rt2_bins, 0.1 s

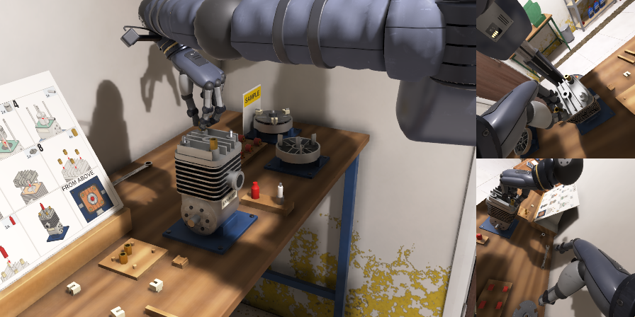R 600 -326 1092, 0 0 -100, 48 88 0, 96, tips 15 -12 123, 24 104 125, 7 106 125, -10 40 66, -21 39 59. L 493 -65 1018, 0 0 -100, 95 -31 0, 5, tips 15 -36 125, 24 -56 126, 6 -58 125, -10 -43 56, -22 -41 51. Base. Camera 176 841 1380, 24 -88 -42, -97 -25 -1

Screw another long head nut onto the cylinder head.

0 128 128 128 128 128 128 0 128 128 128 128 128 128 128 128 128 128 128 128 128 128 128 128 128 128 128 128 128 255 128 128 128 128 128 128 128 128 128 128 128 128 128 128 128 128 128 128
